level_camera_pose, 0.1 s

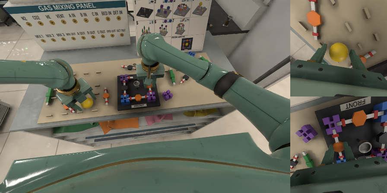R 21 455 312, 1 100 -2, -99 1 -12, 28. L -270 475 226, 0 100 0, 67 0 74, 67. Base. Camera 1388, 0 88 48, 100 0 0
R505614328501600498401501488028 L432619306500600500567500574067 B500500500

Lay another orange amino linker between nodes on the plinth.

R505615328501600499401501488019
